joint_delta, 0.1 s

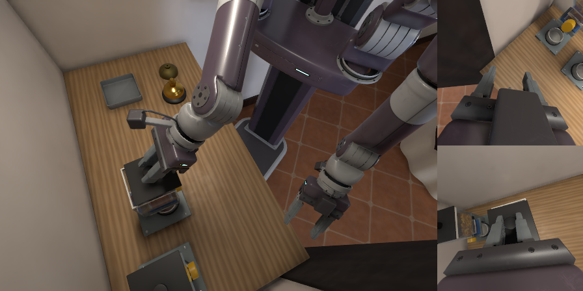R joints -25 38 33 48 132 -45 88, 654 -39 314, 57 -31 -76, -52 -85 -4, 26. L joints 17 29 30 111 -9 -30 2, 501 304 199, 63 11 -77, 17 -99 0, 60. Torso joints 819. Base. Camera 703 151 757, -39 -23 -89, -62 78 7

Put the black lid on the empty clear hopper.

R505507496494500502495491 B500500500
